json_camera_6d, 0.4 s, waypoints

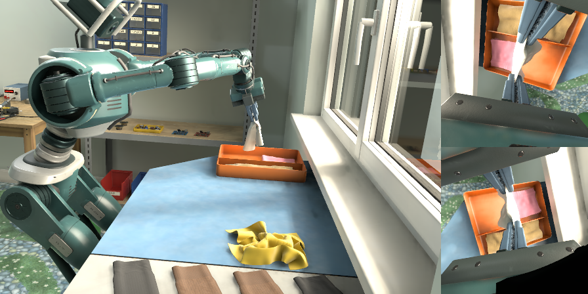R 117 -104 1510, 27 77 57, 96 -22 -16, 3. L 125 -126 1588, 25 95 16, -96 23 15, 3. Base. Camera 1242, 6 -96 -28
{"right": {"position": [0.117, -0.104, 1.510], "rotation": [-0.006, -0.592, 0.806, 0.962, -0.224, -0.158], "gripper": 0.003}, "left": {"position": [0.125, -0.126, 1.588], "rotation": [-0.105, 0.195, -0.975, -0.962, 0.227, 0.149], "gripper": 0.003}, "base": [0.000, 0.000, 0.000]}

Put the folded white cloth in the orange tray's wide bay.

{"right": {"position": [0.116, -0.104, 1.509], "rotation": [-0.007, -0.593, 0.805, 0.961, -0.226, -0.158], "gripper": 0.001}, "left": {"position": [0.125, -0.125, 1.588], "rotation": [-0.105, 0.196, -0.975, -0.962, 0.229, 0.149], "gripper": 0.001}, "base": [0.001, 0.011, -0.002]}
